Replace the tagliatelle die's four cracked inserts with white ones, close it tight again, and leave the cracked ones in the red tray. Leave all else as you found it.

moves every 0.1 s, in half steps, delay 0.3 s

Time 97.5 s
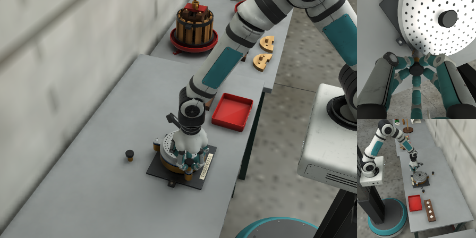C543 R514721435500600499597499477028t500478646i521494646m512518646r487518646l479493646e569573436

R504498503501516502500t500492501i508497500m505506501r495507501l492498501
R504498503500554500500i506498501
R503498501500588500500
R503498501500602500500m501501501
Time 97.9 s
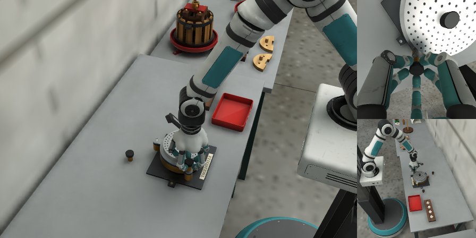C543 R514721435500600499597500476038t500473645i525492646m515521645r484522645l475492645e569573436

R503498501500604500500t500500501
R503498501500604500500
R503498501500604500500
R503498501500604500500
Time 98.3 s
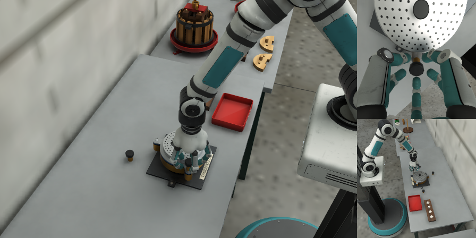C543 R514721435500600500563500423046t500469646i529490646m518525646r482525646l471491646e569572436

R503498501500604500500
R503498501500604500500
R503498501500604500500
R503498501500604500500
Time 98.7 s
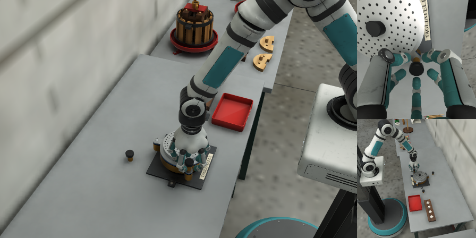C543 R514721435500600500491500400046t500469647i529490646m518525647r482525646l471491646e569572436

R503498501500604500500
R503498501500604500500
R503498501500602500500t500501500m499500500
R503498501500602500500t500504500i497501500m497497500r501498501l503501501
